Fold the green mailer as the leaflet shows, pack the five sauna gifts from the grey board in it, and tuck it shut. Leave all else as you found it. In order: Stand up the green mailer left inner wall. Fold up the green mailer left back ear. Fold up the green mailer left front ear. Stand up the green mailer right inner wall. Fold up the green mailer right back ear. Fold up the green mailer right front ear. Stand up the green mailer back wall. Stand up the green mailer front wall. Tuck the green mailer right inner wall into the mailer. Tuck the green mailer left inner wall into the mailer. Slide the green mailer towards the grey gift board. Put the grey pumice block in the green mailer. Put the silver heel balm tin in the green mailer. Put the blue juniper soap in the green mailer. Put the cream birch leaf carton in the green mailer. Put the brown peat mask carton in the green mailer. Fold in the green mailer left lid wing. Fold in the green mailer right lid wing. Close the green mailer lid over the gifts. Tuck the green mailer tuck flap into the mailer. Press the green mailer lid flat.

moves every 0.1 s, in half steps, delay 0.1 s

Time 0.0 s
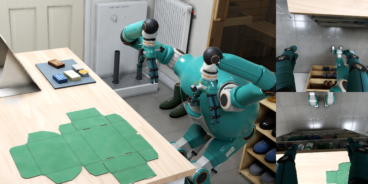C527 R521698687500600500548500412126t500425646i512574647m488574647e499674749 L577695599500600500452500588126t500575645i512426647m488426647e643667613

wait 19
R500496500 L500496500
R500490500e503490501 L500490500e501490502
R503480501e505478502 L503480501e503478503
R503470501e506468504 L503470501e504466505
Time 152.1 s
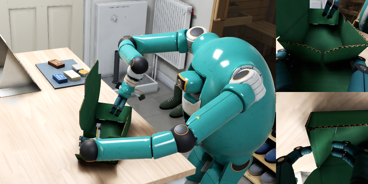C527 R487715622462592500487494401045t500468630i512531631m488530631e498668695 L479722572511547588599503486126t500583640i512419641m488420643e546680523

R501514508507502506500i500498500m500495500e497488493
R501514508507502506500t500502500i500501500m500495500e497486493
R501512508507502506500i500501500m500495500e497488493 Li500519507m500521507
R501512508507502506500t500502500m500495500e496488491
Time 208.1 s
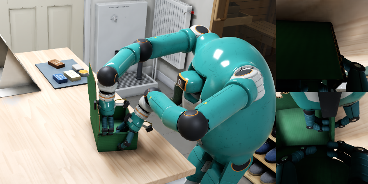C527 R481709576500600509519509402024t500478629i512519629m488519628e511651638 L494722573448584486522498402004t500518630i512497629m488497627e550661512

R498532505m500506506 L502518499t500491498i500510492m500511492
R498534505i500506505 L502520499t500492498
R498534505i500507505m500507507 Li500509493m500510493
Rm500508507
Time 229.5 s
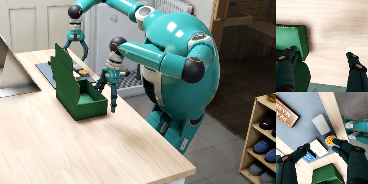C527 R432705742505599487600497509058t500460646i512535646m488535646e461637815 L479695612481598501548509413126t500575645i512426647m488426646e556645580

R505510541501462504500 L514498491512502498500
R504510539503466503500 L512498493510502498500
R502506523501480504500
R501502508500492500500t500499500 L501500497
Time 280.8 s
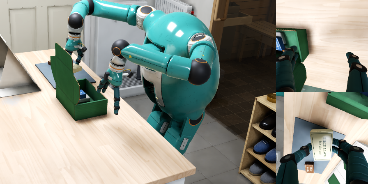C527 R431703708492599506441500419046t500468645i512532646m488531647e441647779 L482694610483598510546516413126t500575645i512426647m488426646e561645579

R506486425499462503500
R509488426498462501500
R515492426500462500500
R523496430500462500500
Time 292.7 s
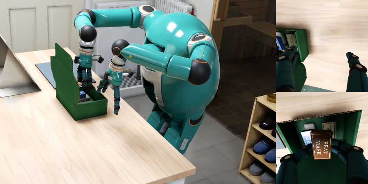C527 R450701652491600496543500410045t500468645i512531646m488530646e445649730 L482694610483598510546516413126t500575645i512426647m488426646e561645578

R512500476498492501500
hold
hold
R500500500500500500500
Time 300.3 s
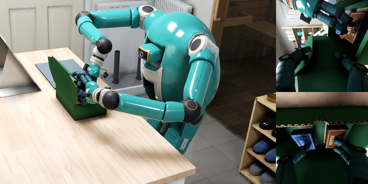C527 R448712655461587471552495415062t500460645i512539647m488539647e442655740 L448691629435515575503598482071t500545646i512463647m488450646e560690588

Lm500517499
Li500498500
hold
Rt500497502 Lm500510499
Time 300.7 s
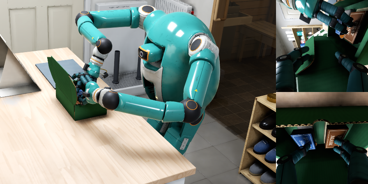C527 R448712655461587471552495415062t500460645i512540646m488539647e442655740 L448691629435515575503598482068t500545646i512458647m488461647e560690588

Lm500508499
Li500501500m500510499
Rt500497501 L506500487498502501500t500499500m500504500
L521490471495504508500t500493499i500505499m500506499
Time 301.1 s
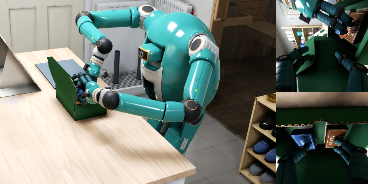C527 R448712655461587471552495415063t500460646i512540647m488539647e442655740 L448691629435516575503598482068t500545646i512458647m488462647e560690588

L532482454492504514500t500486498i500511499m500509498
Rt500497500i500500501 L537482444493504511500t500482497i500514498m500513497
L538484430496504508500t500501500i500499500m500496500e531486486
Ri500500501 L540484419i500495501
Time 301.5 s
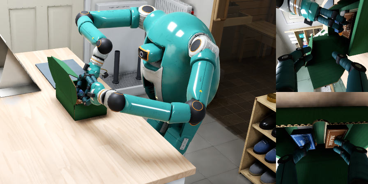C527 R448712655461587471552496415063t500459646i512540647m488539647e442655740 L455687621436514575494597477048t500533644i512466646m488470645e565690586

L526488426504498492500t500510502m500489502
L500494449511496477500i500496501
L482498468514494469500
Rt500499500 L475500479516492468500
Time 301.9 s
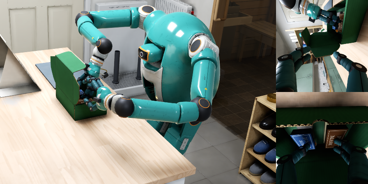C527 R448712655461587471552495415063t500459646i512539647m488539647e442655740 L461684607436515575497598478060t500539645i512462646m488462646e568685583

Ri500499500 L475502484516492468500
L475502484515492467500
L475502484515492467500e471470496
L475502484516492468500e470470499
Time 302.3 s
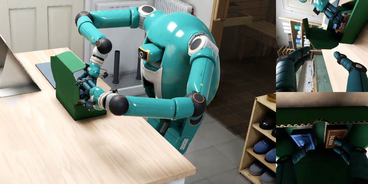C527 R448712655461587471552494415063t500459645i512539647m488539647e442655740 L455684602437522574525597492062t500540646i512461647m488461647e562680583

Rt500499501i500499500 L475502484516492468500
L475502484516492468500
L475502484516492468500
L475502484516492468500
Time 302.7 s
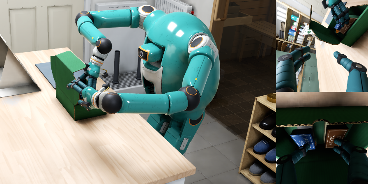C527 R448713655461587471552495415063t500460645i512540647m488539647e442655740 L450684598439527574547588507062t500540646i512461647m488461647e555674583

L481502488512494476500
L492502495504498488500
L497502497
Rt500499501i500498500
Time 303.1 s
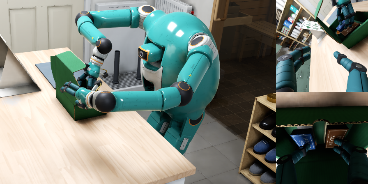C527 R448713655461587471552495415063t500460645i512540647m488539647e442655740 L447684596441531574561578516062t500540646i512461647m488461647e549671584

hold
L494502513499500503500
L485500533498500507500
L485498546496500508500
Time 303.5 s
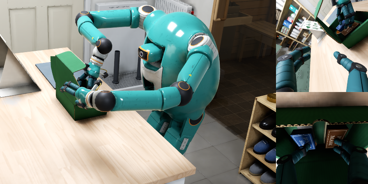C527 R448713655461587471552495415063t500460645i512540646m488539647e442655740 L446684597441532574560578515062t500540646i512461647m488461647e549671584

Ri500498500 L493498550496500508500e519506493
L508500544499500503500
L524504536502500495500
L528506534509500484500
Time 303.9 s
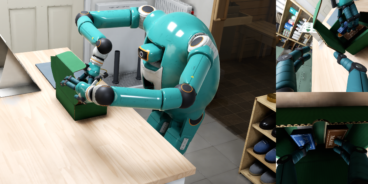C527 R448713655461587471552495415063t500460645i512539646m488539647e442655740 L445684607439530573557581513062t500540646i512461647m488461647e553673583

Rt500499501 L520508535512498476500
L508510538515498471500
L498510539516500468500
L487508545515500473500t500502500
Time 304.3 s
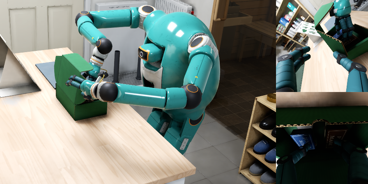C527 R448713655461588471552495415063t500459645i512539646m488539647e442655740 L450685614443534575568570520060t500539645i512461647m488461647e557672582

R499522503i500498501 L480504548511500483500
Rt500500501 L477500547502500499500t500502500e479498506
L473496542493500515500t500502500
L475494531486500526500
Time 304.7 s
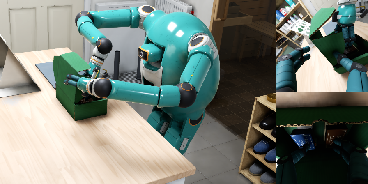C527 R448712655461587471552495415063t500459646i512539647m488539647e442655740 L447686624448535578576560524062t500540645i512461647m488461647e552671583

L479494523486502531500
Ri500499500 L481494518485502533500
L482496513485502533500
Rt500501501 L484496508486502531500t500499500
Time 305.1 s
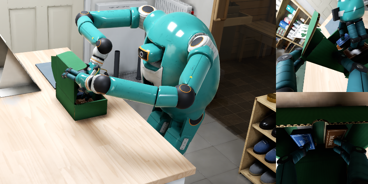C527 R448712655461587471552495415062t500459646i512539647m488539647e442655740 L443684629441532574561577516064t500542645i512461647m488461647e551674584

L485496506486504531500
L492498501493502515500
L501502491505498492500t500497501e502488495
Ri500499500 L508506486512498476500
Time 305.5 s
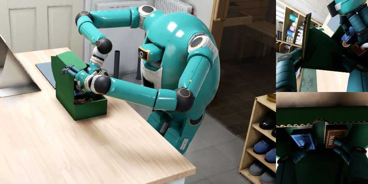C527 R448712655461587471552495415062t500460646i512539647m488539647e442655740 L441683630437527573546588507064t500542645i512461647m488461647e551678585

L511508483514498469500
L512510481516496468500t500497500
L512508481514496469500
L517508470512498474500t500498499
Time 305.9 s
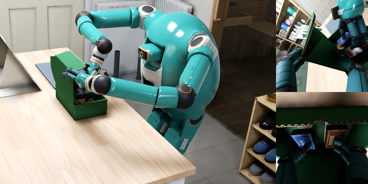C527 R448712655461587471552495415062t500460646i512539647m488539647e442655740 L443684627442532575563576517062t500540646i512460647m488461647e552674584

L527506452510498481500
L532504443506500487500t500500499
Rt500499500 L529504446504500492500t500501500e522488490
L518502463t500502500
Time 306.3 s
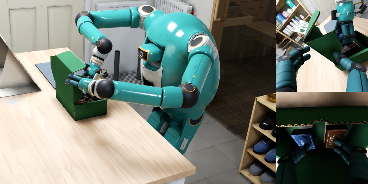C527 R448712655461587471552495415062t500460646i512539647m488539647e442655740 L450685618446535576573564523061t500538645i512460647m488461647e555672582

L507502485
hold
hold
hold
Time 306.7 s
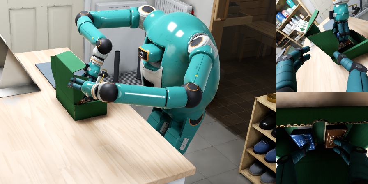C527 R448713655461587471552495415062t500460645i512539646m488539647e442655740 L452686614446535577574563524062t500540645i512460647m488461647e557670581

Rt500500501
hold
L497506499
hold
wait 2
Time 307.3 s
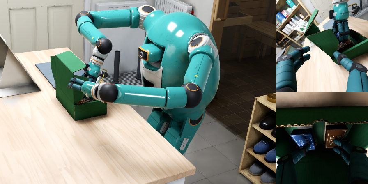C527 R448712655461587471552495415062t500460645i512539646m488539647e442655740 L452686614446535577574563524062t500540645i512460647m488461647e557671581

R499504503i500500501 L526506495492504501500
R500486506498502494500 L557510487481506501500
R510464526491502488500 L580512485473508502500
R519446551486502480500 L588514490469512503500
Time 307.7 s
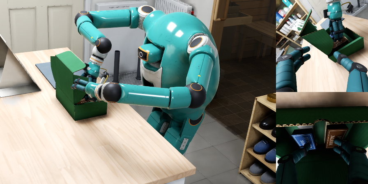C527 R448712655463588471552494415062t500460646i512539647m488539647e441655741 L458688613448540575574564518062t500540645i512460647m488461647e563669579

R514454565484504474500t500500499i500500499 L570518506467512504500
R500468564483506472500 L546518521467512502500e536464493
R484482559482506470500 L528518530467514502500e516464496
R476490556482506470500 L517518534465512503500
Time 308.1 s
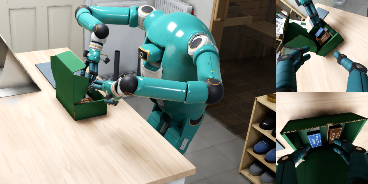C527 R451701668477589461546476415062t500460646i512539647m488539647e439652760 L474691614452557567573568495062t500540645i512460647m488461647e576662577

R473492553482508470500 L510514539465512503500
R473496553482508470500 L507514542467512502500
R471496554481506473500 L501514542467512502500
R471498554481506473500 L495514543465512503500
